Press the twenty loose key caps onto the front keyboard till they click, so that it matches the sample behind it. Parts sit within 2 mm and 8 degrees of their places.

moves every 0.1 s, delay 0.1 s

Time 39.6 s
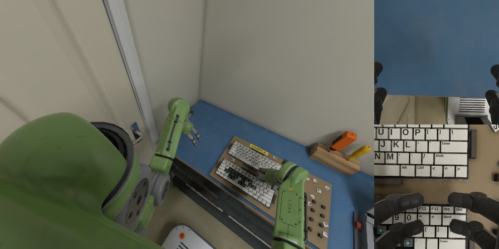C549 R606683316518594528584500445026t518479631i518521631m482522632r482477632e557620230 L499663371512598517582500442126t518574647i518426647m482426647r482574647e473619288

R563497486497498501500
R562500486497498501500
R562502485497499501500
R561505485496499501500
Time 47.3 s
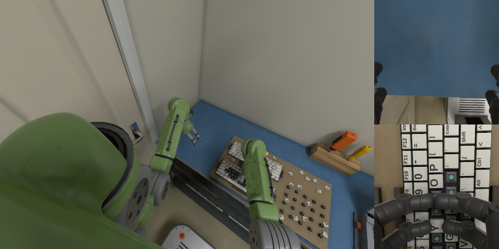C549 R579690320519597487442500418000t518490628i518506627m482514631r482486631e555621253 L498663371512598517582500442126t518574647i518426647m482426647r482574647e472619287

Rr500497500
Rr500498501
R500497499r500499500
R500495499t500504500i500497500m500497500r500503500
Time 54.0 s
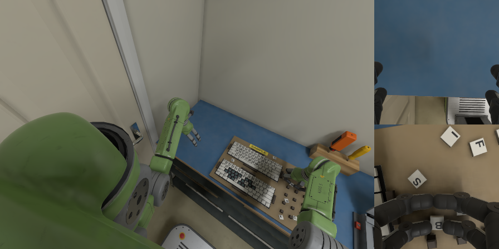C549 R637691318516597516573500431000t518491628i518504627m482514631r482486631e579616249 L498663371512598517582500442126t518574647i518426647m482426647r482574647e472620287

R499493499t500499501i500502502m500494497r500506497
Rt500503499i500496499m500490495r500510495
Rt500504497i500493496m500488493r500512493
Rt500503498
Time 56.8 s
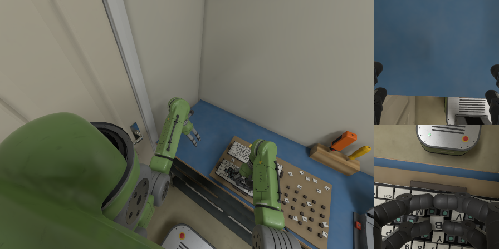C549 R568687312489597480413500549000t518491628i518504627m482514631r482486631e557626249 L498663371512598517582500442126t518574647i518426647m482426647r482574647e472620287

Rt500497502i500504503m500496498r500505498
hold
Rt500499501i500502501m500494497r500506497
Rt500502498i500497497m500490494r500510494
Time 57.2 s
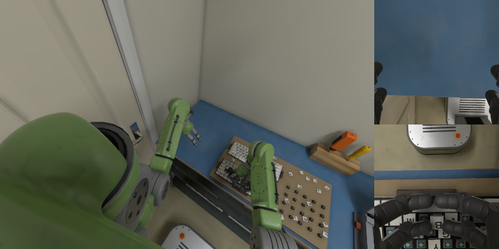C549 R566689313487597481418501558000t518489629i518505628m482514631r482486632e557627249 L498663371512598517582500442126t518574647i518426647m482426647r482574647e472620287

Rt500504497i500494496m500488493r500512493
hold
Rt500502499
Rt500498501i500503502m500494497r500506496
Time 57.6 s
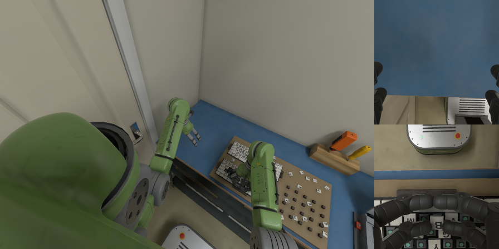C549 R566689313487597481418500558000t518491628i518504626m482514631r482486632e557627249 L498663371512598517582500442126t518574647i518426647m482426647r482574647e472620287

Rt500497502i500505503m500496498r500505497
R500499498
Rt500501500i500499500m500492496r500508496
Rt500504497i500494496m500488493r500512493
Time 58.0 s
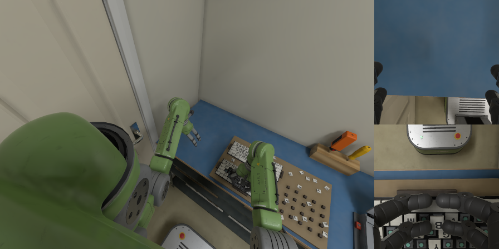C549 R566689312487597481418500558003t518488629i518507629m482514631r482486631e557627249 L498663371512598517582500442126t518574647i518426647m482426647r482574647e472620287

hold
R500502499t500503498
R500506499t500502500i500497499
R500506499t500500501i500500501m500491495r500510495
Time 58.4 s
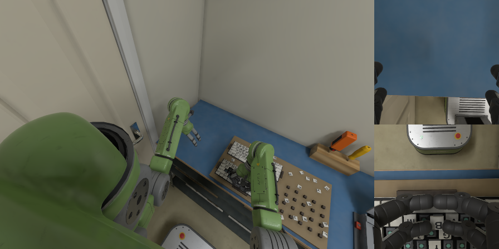C549 R566689312487597481418500558000t518491627i518504626m482514631r482486631e557628249 L498663371512598517582500442126t518574647i518426647m482426647r482574647e472620287

R500503499t500496502i500506502m500497497r500503497
R500501499t500493502i500512503m500502499r500498499
Rt500493502i500512503m500503499r500497499
Ri500508502m500503500r500496500
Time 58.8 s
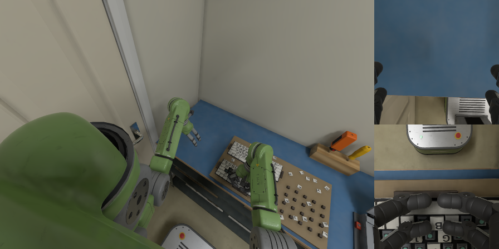C549 R566691312487597481418500558009t518486630i518511629m482514630r482486630e557628249 L498663371512598517582500442126t518574647i518426647m482426647r482574647e472620287

hold
R500498499r500499500
R500496499t500504500i500499500m500499500r500502500
R499495497t500506500i500495500m500496500r500505500
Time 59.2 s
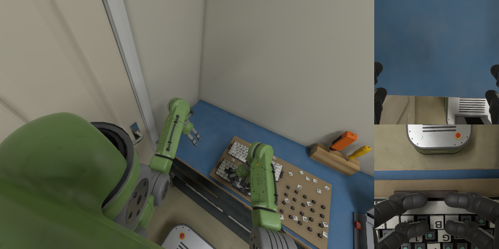C549 R566691313487597481418500558017t518483630i518516630m482517630r482483630e557628249 L498663371512598517582500442126t518574647i518426647m482426647r482574647e472620287

R498497496
R498500496t500504500i500495500m500495500r500505500
R499501498t500498500i500499500m500499500r500501500
R500503499t500501499i500496498m500496498r500504498
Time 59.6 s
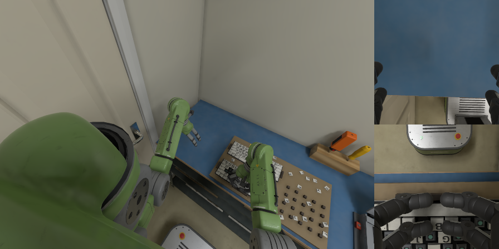C549 R565690312487597481418500558006t518489630i518511630m482512630r482488630e556628248 L498663371512598517582500442126t518574647i518426647m482426647r482574647e472620287

R500506499t500498500i500500501m500500501r500501500
R500508498t500502499i500496499m500496499r500504499
R500509498t500504498i500494497m500494498r500506498
R500509497t500507497i500491495m500491496r500509496
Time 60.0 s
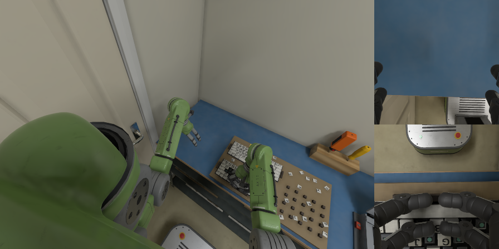C549 R565692312487597482418500558005t518488630i518510630m482510629r482490629e556629248 L499663371512598517582500442126t518574647i518426647m482426647r482574647e472620287

Ri500492495
Rt500498502i500505503m500503504r500496504
R500506497499500501500i500505503m500504505r500495505
Rm500505506r500494506
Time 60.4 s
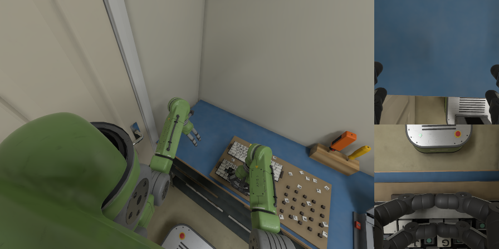C549 R565692313488598482418500558000t518492629i518505628m482507626r482494626e557630248 L499663371512598517582500442126t518574647i518426647m482426647r482574647e473620288

R500506496r500494507
R500506496m500507507r500493507
R500499496r500492507
R501489496t500498500i500502500m500510507r500490507
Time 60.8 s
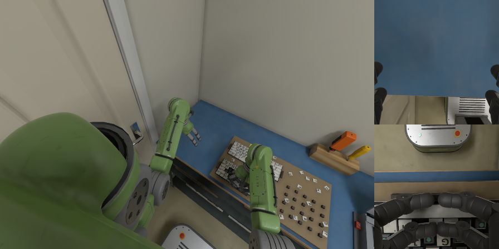C549 R565692313488598483418500558003t518490630i518510630m482507629r482493628e557630248 L499663371512598517582500442126t518574647i518426647m482426647r482574647e473620288

R507484492t500493500i500508500m500516505r500484505
R517483486t500492500i500509500m500511500r500490500
R532486476499501500500m500504497r500496497
R545488468m500499496r500502496
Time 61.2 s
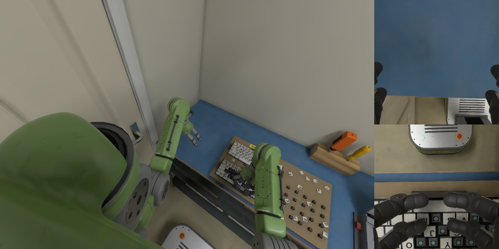C549 R569686309487598482418500558015t518484630i518515630m482520634r482480634e557628245 L498663371512598517582500442126t518574647i518426647m482426647r482574647e472620287

R551491464500501500500m500497498
R552494463499501500500
R552496464499501500500
R552497464499501500500
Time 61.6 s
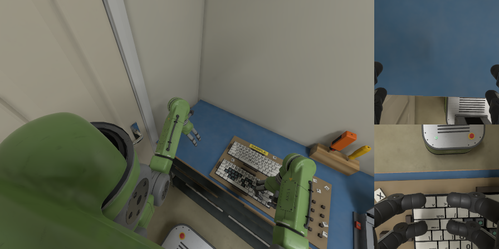C549 R592682293486597482420499559021t518482630i518519630m482519631r482481630e562626238 L498663371512598517582500442126t518574647i518426647m482426647r482574647e472620288

R552498464499501499500e516492493
R552500464499501499500e518493494
R552501464500501499500e520495496
R552503464500501499500e523497497
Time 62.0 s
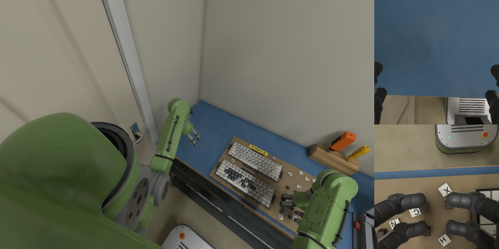C549 R615683278485597483421499561021t518482630i518519630m482518631r482481630e569624234 L498664371512598517582500442126t518574647i518426647m482426647r482574647e472620287

R553505464499501499500e526496498
R552507464499501499500e528495498
R542510471
R530512479
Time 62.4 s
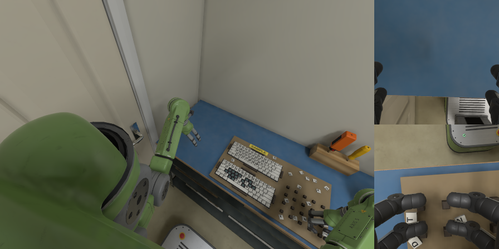C549 R634684265484597483422499562021t518482630i518519630m482518631r482481630e580621233 L498663371512598517582500442126t518574647i518426647m482426647r482574647e472620288

R517509488
hold
hold
hold
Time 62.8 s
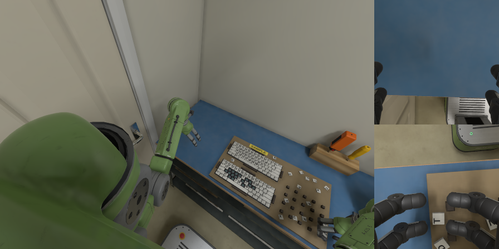C549 R643688259485597482422499562021t518482630i518519630m482518631r482481630e585621232 L498663371512598517582500442126t518574647i518426647m482426647r482574647e472620287

R499499500500501499500
hold
R499502499500500500500
R499507499
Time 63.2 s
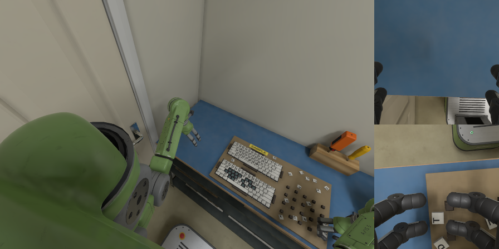C549 R643688260486597482422500563021t518482630i518519630m482518631r482481630e585622232 L498663371512598517582500442126t518574647i518426647m482426647r482574647e472620287

R499510500
R499509500
R499506500t500504500i500496500m500495500r500504500
R499503499i500495500r500505500
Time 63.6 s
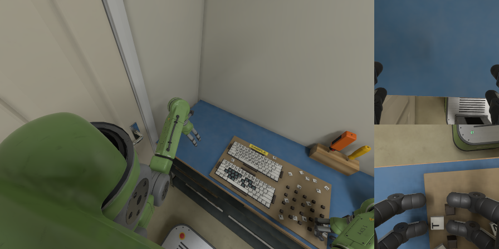C549 R643692260485597482422500563021t518482630i518519630m482518631r482481630e585623233 L498663371512598517582500442126t518574647i518426647m482426647r482574647e472620287

R500501499t500504500m500495499
Rt500503500i500495500m500495499r500505500
Rt500503500i500495500m500496500r500505500
Rt500503500m500499500r500499500
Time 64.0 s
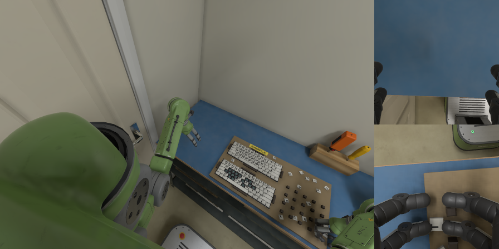C549 R643693260486597482422500563011t518486630i518514630m482513631r482486631e585623233 L498663371512598517582500442126t518574647i518426647m482426647r482574647e472620287

Rt500501500i500499500r500501499
Rt500500499i500498498m500496497r500504497
R499499499t500501499i500496498m500494497r500507497
R499498499t500501499i500496498
R499494500t500501499m500493497r500508497
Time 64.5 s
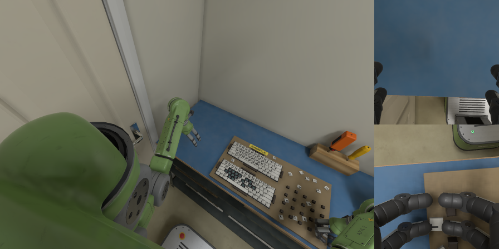C549 R643693260486597482422500563004t518489630i518509629m482513631r482486631e585623232 L498663371512598517582500442126t518574647i518426647m482426647r482574647e472620287

R499489500t500501499i500498499m500492496r500509496
R499488499t500502498i500497498m500491495r500509495
R499493499m500490495r500510495
Rt500502499i500497498m500489494r500511494
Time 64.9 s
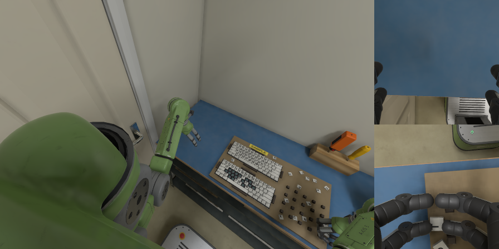C549 R643690260486597482422500563001t518490629i518506628m482513631r482486631e585622232 L498663371512598517582500442126t518574647i518426647m482426647r482574647e472620287

Ri500497498m500488493
Rr500512494
Rt500498501i500502501m500493496r500507496
Rt500497502i500505503m500496498r500504498
R498499499t500497502
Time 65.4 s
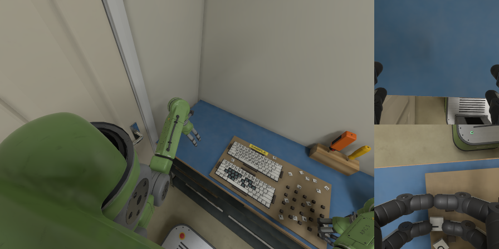C549 R643689260486597482422500563000t518491628i518505627m482513631r482486631e585622232 L498663371512598517582500442126t518574647i518426647m482426647r482574647e472620287

Rt500500501i500501500m500493496r500507496
Rt500503498i500495497m500489494r500511494
Rt500504497i500494496m500488493r500512493
hold
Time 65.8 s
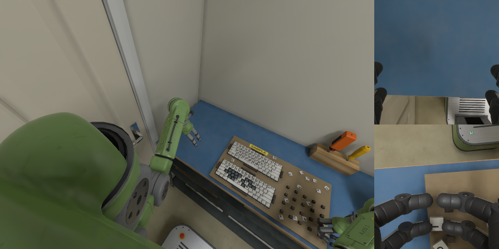C549 R642689260486597482422500563001t518489629i518507628m482513631r482486631e585622232 L498663371512598517582500442126t518574647i518426647m482426647r482574647e472620288

R499499500500499500500
R492494506500495500500t500498501i500502501m500493496r500507496
R483488514500489500500t500496502i500505503m500496498r500504498
R471486524500481500500t500497502
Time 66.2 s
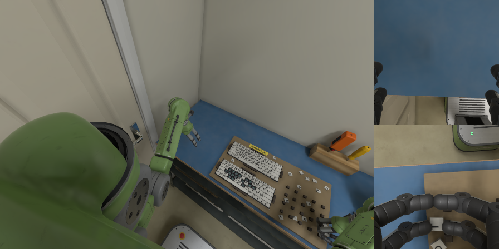C549 R641688261486597482420500560000t518491628i518505626m482513631r482486631e583622233 L498663371512598517582500442126t518574647i518426647m482426647r482574647e472620288

R460488533500473500500t500500501i500501501m500493497r500507497
R454491539500469500500t500504498i500495497m500489494r500511494
R453493541500469500500i500494496m500488493r500512493
R454496541500469501500t500503498i500495497
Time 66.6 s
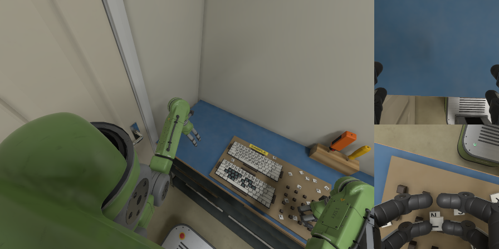C549 R628684272493597478406500533003t518489629i518508628m482513631r482486631e573621235 L498663371512598517582500442126t518574647i518426647m482426647r482574647e472620288

R455498541500469501500i500498499
R455499541500469501500t500499501i500502502m500493496r500507496
R455501541501469501500t500497502i500505503m500496498r500504498
R455502542501469501500t500497502
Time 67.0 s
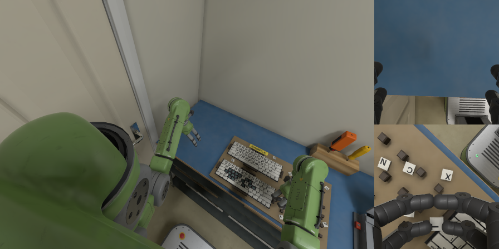C549 R606682292505597477402500480000t518491628i518505627m482513631r482486631e565621240 L498663371512598517582500442126t518574647i518426647m482426647r482574647e472620287

R454503543501470501500t500499500i500501500m500493496r500507496e486496521
R454506545501469501500t500503498i500495497m500489494r500511494e486494523
R455509544501469501500t500504497i500494496m500488493r500512493
R462511536501475500500t500503498
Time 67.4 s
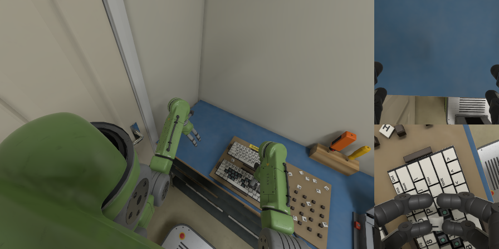C549 R587684311514597481421500438002t518489629i518507628m482513631r482486631e558619248 L498664371512598517582500442126t518574647i518426647m482426647r482574647e472620287

R473513526501482500500i500498499
R486510513502490501500t500498501i500502502m500493496r500507496
Rt500496502i500505503m500496498r500504498
R500500499t500497502
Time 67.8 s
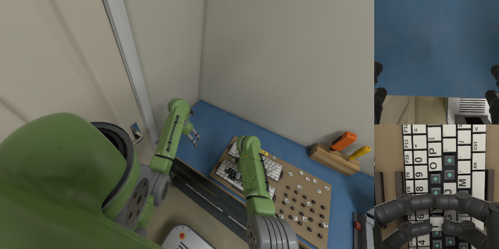C549 R575689323519597486442499418000t518491628i518505626m482513631r482486631e554619255 L499664371512598517582500442126t518574647i518426647m482426647r482574647e473620287

Rt500500501i500501500m500493496r500507496
R501500499t500504498i500495497m500489494r500511494
R501502499500500500500i500494497m500488494r500512494
R501505498t500503498
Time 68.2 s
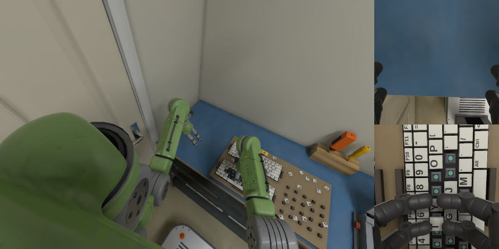C549 R574689324518597487442500418001t518489629i518507628m482513631r482486631e553620255 L498663371512598517582500442126t518574647i518426647m482426647r482574647e472620287

R501505498t500501500i500499500m500491495r500510495
R501503498t500497501i500506502m500497497r500504497
R501501498t500494503i500511504m500502499r500499499
R500501498t500494503m500503500r500498500
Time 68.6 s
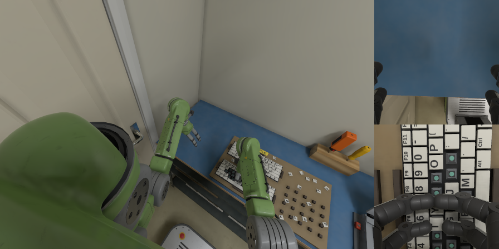C549 R575691323518597487442500418000t518491628i518505627m482513631r482486631e554620255 L498664371512598517582500442126t518574647i518426647m482426647r482574647e472620287

Rm500503500r500497500
Ri500503501m500502500r500498500
R500498499t500499500
R501495499t500503499i500499500m500498500r500501500
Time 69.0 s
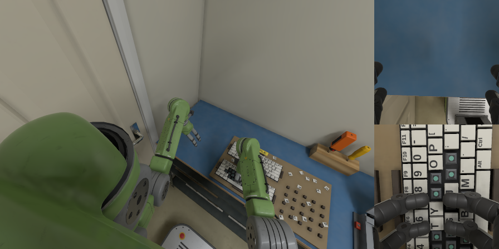C549 R575692323518597487442500418014t518485631i518515630m482516630r482484630e554621255 L498664371512598517582500442126t518574647i518426647m482426647r482574647e472620287

R501495498t500505499i500495500m500495500r500505500
R502497497t500505500
R502499498m500495500r500505500
R501501499t500501500i500498499m500497499r500502499
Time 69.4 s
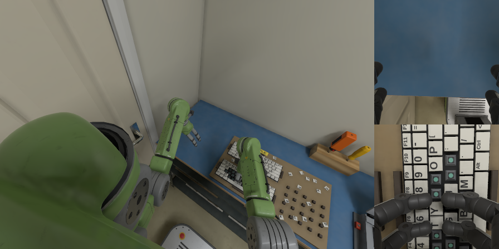C549 R575690323518597487443500418007t518489630i518512630m482513630r482487631e554620255 L498664371512598517582500442126t518574647i518426647m482426647r482574647e472620287

R500504499t500499500i500499500m500499500r500501500
R500506498t500500499i500498499m500498499r500502499
R500507498t500503498i500494497m500495497r500506497
R500510497t500505497i500491496m500492496r500509496
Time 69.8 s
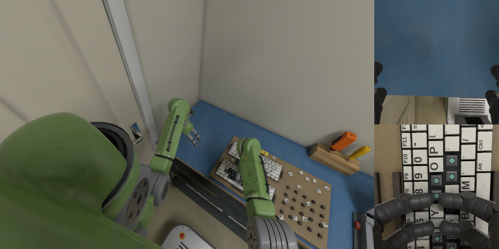C549 R575691323518597487442500418005t518489630i518510630m482510630r482490630e554621255 L498664371512598517582500442126t518574647i518426647m482426647r482574647e472620287

R500509497m500493497r500507497
Rt500498502i500504503m500504504r500496504
Rm500505505r500495505
Rm500505506r500494506
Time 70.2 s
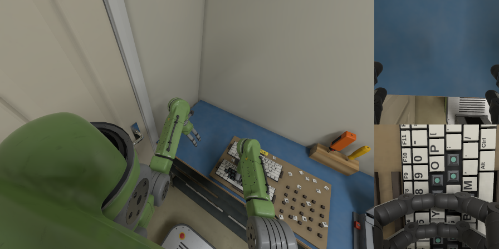C549 R576693324518598488442501418000t518492629i518505628m482507627r482494627e554621255 L499664371512598517582500442126t518574647i518426647m482426647r482574647e473620288

Rm500506507r500493507
Ri500501500m500507507r500493507
Rr500492507
R500500496m500508507r500491507
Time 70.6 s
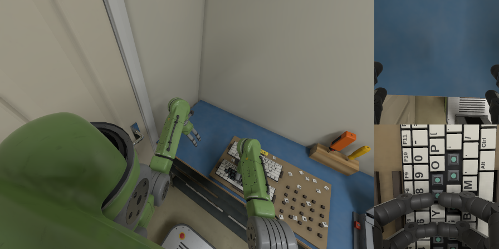C549 R576692324518598488443501418003t518490631i518510631m482507628r482493628e554621255 L499664371512598517582500442126t518574647i518426647m482426647r482574647e473620288

R501490495t500499500i500502500m500510507r500489507
R509485492499497499500t500493500i500507500m500516505r500484505
R519483487499493499500t500489500i500511500m500514499r500486499
R533485477499488500500m500506497r500494497
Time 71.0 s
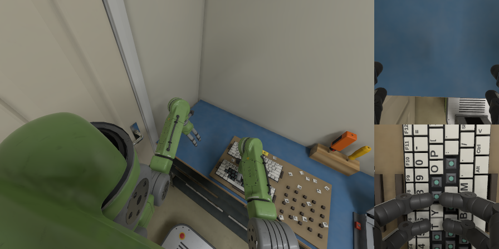C549 R576690322518598488443500418005t518489631i518511631m482514634r482485634e554620253 L499664371512598517582500442126t518574647i518426647m482426647r482574647e473620287

R547487469500484500500m500500496r500500496
R554491465500481500500
R555494465500480499500
R554496466499481499500
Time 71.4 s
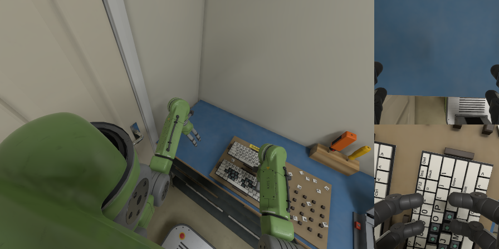C549 R595683311520598492464500407026t518479631i518521631m482522631r482478631e558621242 L498663371512598517582500442126t518574647i518426647m482426647r482574647e472620287

R553498467499481499500
R552499467500481499500
R553500466500480499500e511497486
R553501466500480499500
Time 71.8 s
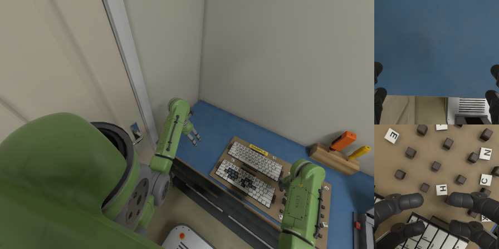C549 R616682299522598498489500401026t518479631i518521631m482522631r482478631e562621233 L498663371512598517582500442126t518574647i518426647m482426647r482574647e472620287

R552502466500481499500
R552505466500481499500
R551507467500481499500
R542510473500484499500
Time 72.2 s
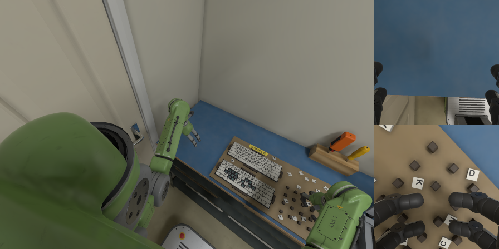C549 R642685283521598505522500402026t518479631i518521631m482522631r482478631e570621229 L498664371512598517582500442126t518574647i518426647m482426647r482574647e472620288

R530512480500489499500
R515508489500494499500
R504503496
hold
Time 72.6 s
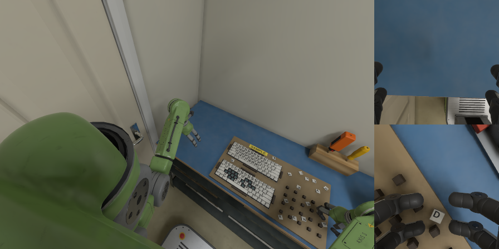C549 R655689274520598509539500408026t518479631i518521631m482522631r482478631e576621229 L498664371512598517582500442126t518574647i518426647m482426647r482574647e472620287

hold
hold
hold
R499505500
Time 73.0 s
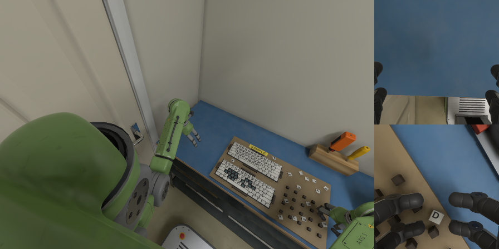C549 R656689274521597509539500408026t518479631i518521631m482522631r482478631e577621228 L498664371512598517582500442126t518574647i518426647m482426647r482574647e472620287

R499510500
R499511499
R499507499t500504500i500497500m500497500r500503500
R499504500t500507500i500495500m500495500r500505500
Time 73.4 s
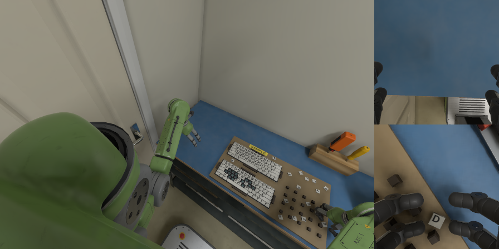C549 R655693274521597509539500408026t518479631i518521631m482522631r482478631e577622229 L498664371512598517582500442126t518574647i518426647m482426647r482574647e472620287

Rt500506500i500495500m500495500r500505500
Ri500495500m500495500r500505500
R500499499t500502500i500495500m500495500r500505500
Rt500502500i500495500m500495500r500505500
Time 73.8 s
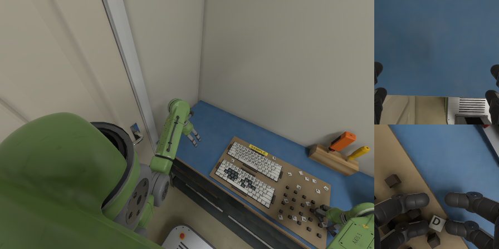C549 R655694274521597509539500408014t518485631i518516631m482516631r482483631e577623229 L498664371512598517582500442126t518574647i518426647m482426647r482574647e472620287

Rt500503500i500495500m500495500r500505500
Rt500503500m500500499r500500499
Rt500499500i500499500m500498499r500502499
Rt500500499i500497498m500495497r500505497
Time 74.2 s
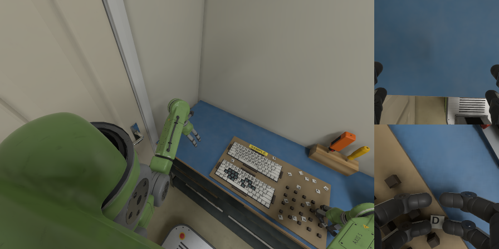C549 R656694274521597509539500408006t518488631i518510631m482514632r482486632e577623229 L498664371512598517582500442126t518574647i518426647m482426647r482574647e472620287

Rt500502497i500494496m500491496r500509496
Rt500505496i500491494m500488494r500512494
Ri500493496
R499499499i500496498
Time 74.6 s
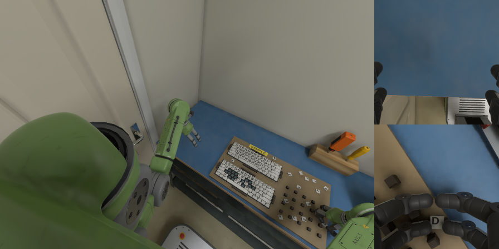C549 R656694274521597509539500408000t518490628i518505627m482514631r482486631e577623229 L498664371512598517582500442126t518574647i518426647m482426647r482574647e472620287

R499497499t500500501i500500501m500491495r500509495
R499495499t500497502i500505503m500496498r500504498
R499493500
R499491500t500499500i500502500m500494497r500506497
